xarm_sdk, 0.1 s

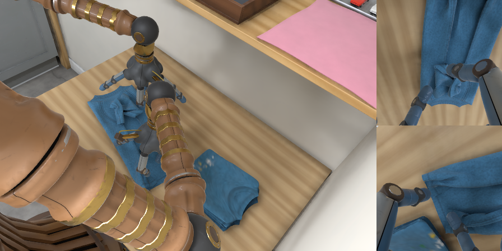R 440 -140 882, -17 -9 -98, 94 30 -19, 47, tips 0 -33 179, 146 0 158, 0 33 179, -146 0 158. L 574 82 934, -4 4 -100, -74 -67 0, 42, tips 0 30 179, 146 0 157, 0 -31 179, -146 0 158. Base. Camera 118 -548 1756, 47 41 -78, 73 -68 8
right.set_servo_cartesian([440.2, -139.5, 882.4, -169.3, 1.7, 108.1])
right.set_gripper_position(206)
right.move_thumb(0.0, -33.5, 179.1)
right.move_index(145.8, -0.2, 157.8)
right.move_middle(-0.1, 33.4, 178.7)
right.move_ring(-145.7, 0.0, 157.8)
left.set_servo_cartesian([573.7, 82.4, 934.2, 179.9, 2.9, -47.8])
left.set_gripper_position(181)
left.move_thumb(0.0, 30.4, 179.0)
left.move_index(145.7, 0.0, 157.4)
left.move_middle(0.1, -30.9, 179.0)
left.move_ring(-145.6, 0.0, 157.8)
base.move(0.0, 0.0, 0.0)

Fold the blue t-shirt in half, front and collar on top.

right.set_servo_cartesian([433.9, -137.4, 882.2, -171.2, 2.0, 115.0])
right.move_thumb(0.0, -33.6, 179.1)
right.move_index(146.3, -0.2, 157.8)
right.move_middle(-0.1, 33.5, 178.7)
right.move_ring(-146.3, 0.0, 157.8)
left.set_servo_cartesian([576.1, 62.1, 930.6, 180.0, 3.2, -45.2])
left.set_gripper_position(180)
left.move_thumb(0.0, 30.5, 179.0)
left.move_index(145.8, 0.0, 157.3)
left.move_middle(0.1, -31.0, 179.0)
left.move_ring(-145.6, 0.0, 157.7)
base.move(0.1, 0.0, 0.0)
